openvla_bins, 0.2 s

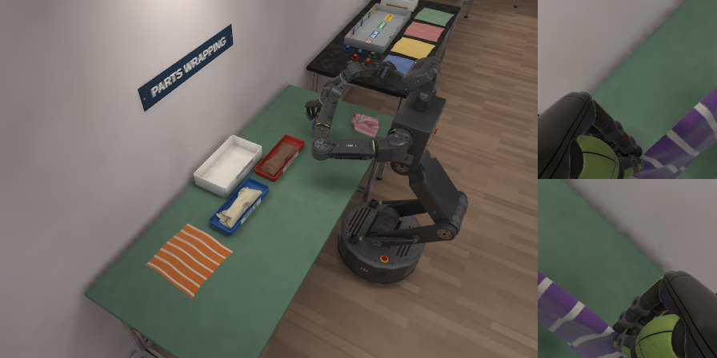R 334 -443 2109, 1 68 73, -90 -32 30, 0, tips 15 40 125, 21 52 126, 4 50 125, -13 47 122, -27 49 109. L 233 -327 2001, 1 69 72, 77 46 -45, 0, tips 15 -38 125, 21 -50 125, 4 -48 125, -13 -46 122, -28 -49 110. Base. Camera 1407, -1 -69 -73

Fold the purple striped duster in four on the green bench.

143 135 122 128 128 127 0 128 128 128 128 128 128 128 128 128 128 128 128 128 128 128 143 135 122 129 128 127 0 128 128 128 128 128 128 128 128 128 128 128 128 128 128 128 128 128 128
